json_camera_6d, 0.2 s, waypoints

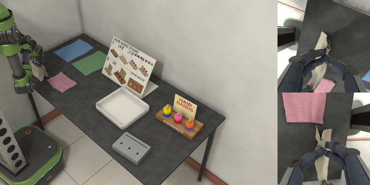R -726 -204 2133, -4 77 64, -62 48 -62, 0, tips 0 -3 141, 12 9 145, -12 8 145. L -819 -264 2198, -4 77 64, 49 -54 68, 0, tips 0 3 142, 12 -7 145, -12 -6 145. Base. Camera 2214, 0 -73 -69
{"right": {"position": [-0.726, -0.204, 2.133], "rotation": [0.786, 0.423, -0.450, -0.616, 0.484, -0.621], "gripper": 0.000, "thumb": [0.000, -0.003, 0.141], "index": [0.012, 0.009, 0.145], "middle": [-0.012, 0.008, 0.145]}, "left": {"position": [-0.819, -0.264, 2.198], "rotation": [-0.872, -0.336, 0.356, 0.488, -0.544, 0.683], "gripper": 0.000, "thumb": [0.000, 0.003, 0.142], "index": [0.012, -0.007, 0.145], "middle": [-0.012, -0.006, 0.145]}, "base": [0.000, 0.000, 0.000]}

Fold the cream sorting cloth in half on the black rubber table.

{"right": {"position": [-0.707, -0.206, 2.158], "rotation": [0.786, 0.425, -0.449, -0.614, 0.448, -0.650], "gripper": 0.000, "thumb": [0.000, 0.008, 0.135], "index": [0.012, -0.003, 0.140], "middle": [-0.012, -0.004, 0.140]}, "left": {"position": [-0.801, -0.266, 2.223], "rotation": [-0.872, -0.333, 0.359, 0.486, -0.510, 0.710], "gripper": 0.000, "thumb": [0.000, -0.009, 0.135], "index": [0.012, 0.005, 0.140], "middle": [-0.012, 0.005, 0.139]}, "base": [0.000, 0.000, 0.000]}
